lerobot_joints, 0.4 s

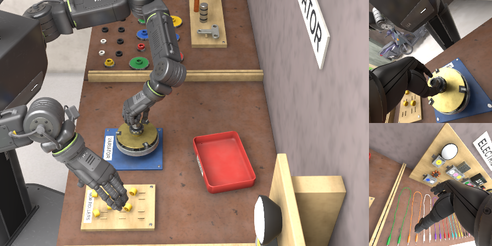R joints 140 54 -119 90 98 -72 33, 561 -308 342, 0 0 -100, 100 0 0, 81, tips 13 -10 103, 18 89 104, 3 90 105, -11 90 102, -24 88 86. L joints 104 37 -109 97 138 -80 -96, 422 104 119, 0 0 -100, 82 57 0, 16, tips 13 -19 105, 13 -59 105, 5 -37 62, -8 -34 56, -18 -33 50. Torso joints 635. Base. Camera 979 -905 1235, -27 66 -70, 92 39 1
{"right_j1.pos": 140.5, "right_j2.pos": 54.2, "right_j3.pos": -119.4, "right_j4.pos": 90.1, "right_j5.pos": 98.1, "right_j6.pos": -71.7, "right_j7.pos": 32.6, "right_grip.pos": 100, "right_thumb_x.pos": 12.5, "right_thumb_y.pos": -10.4, "right_thumb_z.pos": 103.3, "right_index_x.pos": 17.7, "right_index_y.pos": 89.0, "right_index_z.pos": 104.3, "right_middle_x.pos": 3.3, "right_middle_y.pos": 89.6, "right_middle_z.pos": 105.3, "right_ring_x.pos": -10.5, "right_ring_y.pos": 89.9, "right_ring_z.pos": 102.2, "right_little_x.pos": -23.7, "right_little_y.pos": 87.8, "right_little_z.pos": 85.8, "left_j1.pos": 104.2, "left_j2.pos": 37.2, "left_j3.pos": -109.1, "left_j4.pos": 96.9, "left_j5.pos": 137.9, "left_j6.pos": -79.9, "left_j7.pos": -95.8, "left_grip.pos": 20, "left_thumb_x.pos": 12.7, "left_thumb_y.pos": -19.0, "left_thumb_z.pos": 104.8, "left_index_x.pos": 12.9, "left_index_y.pos": -59.5, "left_index_z.pos": 105.2, "left_middle_x.pos": 5.1, "left_middle_y.pos": -36.7, "left_middle_z.pos": 62.1, "left_ring_x.pos": -8.1, "left_ring_y.pos": -33.5, "left_ring_z.pos": 55.7, "left_little_x.pos": -17.8, "left_little_y.pos": -33.2, "left_little_z.pos": 50.2, "t1.pos": 634.7, "forward.pos": 0.0, "left.pos": 0.0, "turn_left.pos": 0.0}

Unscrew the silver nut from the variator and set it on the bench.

{"right_j1.pos": 140.5, "right_j2.pos": 54.1, "right_j3.pos": -119.4, "right_j4.pos": 89.9, "right_j5.pos": 98.2, "right_j6.pos": -71.8, "right_j7.pos": 32.4, "right_grip.pos": 100, "right_thumb_x.pos": 12.5, "right_thumb_y.pos": -10.3, "right_thumb_z.pos": 103.3, "right_index_x.pos": 17.8, "right_index_y.pos": 89.0, "right_index_z.pos": 104.3, "right_middle_x.pos": 3.3, "right_middle_y.pos": 89.6, "right_middle_z.pos": 105.3, "right_ring_x.pos": -10.6, "right_ring_y.pos": 89.9, "right_ring_z.pos": 102.2, "right_little_x.pos": -23.7, "right_little_y.pos": 87.8, "right_little_z.pos": 85.8, "left_j1.pos": 105.2, "left_j2.pos": 35.8, "left_j3.pos": -110.5, "left_j4.pos": 95.7, "left_j5.pos": 138.8, "left_j6.pos": -81.3, "left_j7.pos": -99.0, "left_grip.pos": 13, "left_thumb_x.pos": 12.7, "left_thumb_y.pos": -24.5, "left_thumb_z.pos": 104.8, "left_index_x.pos": 12.9, "left_index_y.pos": -56.0, "left_index_z.pos": 105.2, "left_middle_x.pos": 4.7, "left_middle_y.pos": -37.0, "left_middle_z.pos": 61.7, "left_ring_x.pos": -8.1, "left_ring_y.pos": -33.4, "left_ring_z.pos": 55.6, "left_little_x.pos": -17.7, "left_little_y.pos": -33.2, "left_little_z.pos": 50.2, "t1.pos": 633.6, "forward.pos": 0.0, "left.pos": -0.1, "turn_left.pos": 0.0}
